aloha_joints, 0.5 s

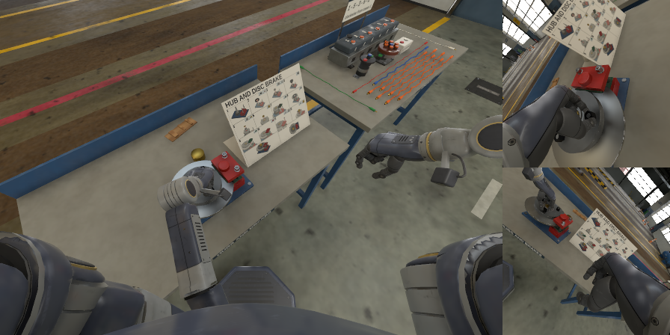R joints 96 86 -89 113 106 -60 -33, 380 -309 312, 0 0 -100, 71 71 0, 16, tips 15 25 124, 15 69 125, 6 44 74, -10 40 66, -22 39 59. L joints 76 -31 -64 115 -11 -66 -29, 407 143 133, 0 1 -100, -100 10 0, 3, tips 21 -36 124, 15 -63 125, 7 -45 63, -10 -42 56, -22 -42 51. Torso joints 728. Base. Head 0 57. Camera 101 -1 756, 54 0 -84, 0 -100 0
[1.323, -0.545, -1.110, 2.009, -0.198, -1.144, -0.499, 0.03, 0.021, -0.036, 0.124, 0.015, -0.063, 0.125, 0.007, -0.045, 0.063, -0.010, -0.042, 0.056, -0.022, -0.042, 0.051, 1.675, 1.501, -1.560, 1.974, 1.842, -1.047, -0.574, 0.17, 0.015, 0.025, 0.124, 0.015, 0.069, 0.125, 0.006, 0.044, 0.074, -0.010, 0.040, 0.066, -0.022, 0.039, 0.059, 0.728, 0.000, 0.000, 0.000, 0.002, 0.999]

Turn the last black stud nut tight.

[1.333, -0.369, -1.126, 1.986, 0.072, -1.304, -0.699, 0.00, 0.020, -0.078, 0.097, 0.026, -0.015, 0.093, 0.007, -0.045, 0.063, -0.011, -0.042, 0.056, -0.021, -0.041, 0.052, 1.678, 1.499, -1.562, 1.972, 1.843, -1.048, -0.579, 0.17, 0.015, 0.025, 0.124, 0.015, 0.068, 0.125, 0.006, 0.044, 0.074, -0.010, 0.040, 0.065, -0.021, 0.040, 0.059, 0.729, 0.000, 0.000, 0.000, 0.001, 0.999]
